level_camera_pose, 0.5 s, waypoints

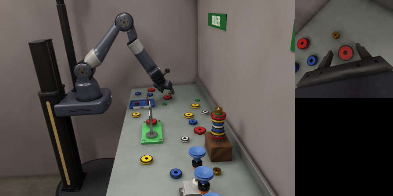R 90 532 1470, 35 76 55, 84 0 -53, 75. Base. Camera 580, -3 36 93, 100 9 0
R522633617535576555584500447075 B500500500

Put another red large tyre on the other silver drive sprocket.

R522641617536576554583500445053
